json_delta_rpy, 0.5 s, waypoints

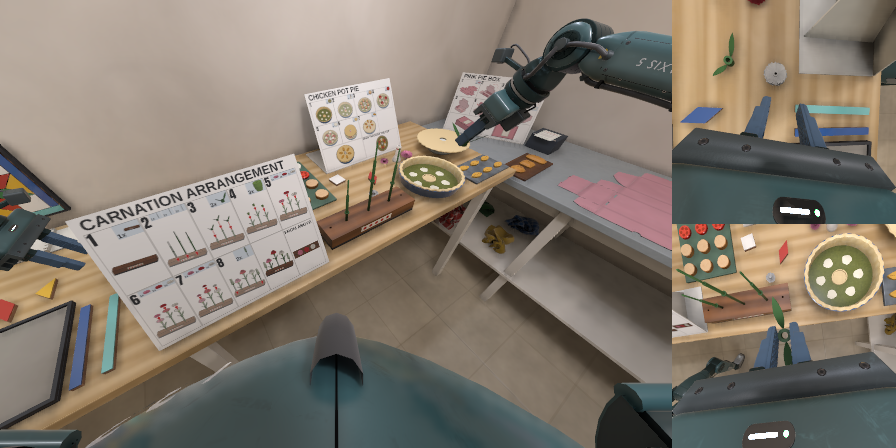R 626 -304 293, 40 30 -87, 59 -81 0, 17. L 408 572 121, 18 -46 -87, -93 -37 1, 37. Base. Head 0 46. Camera 110 0 534, 70 0 -72, 0 -100 0

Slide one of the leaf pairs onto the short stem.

{"right": {"position": {"x": 0.3, "y": 0.2, "z": -0.1}, "grip": 0.09}, "left": {"position": {"x": 0.4, "y": 0.2, "z": -0.8}, "rotation": {"roll": -0.7, "pitch": -0.5, "yaw": -0.2}}, "base": {"forward": 3.8, "left": 49.2, "turn_left": -5.8}}
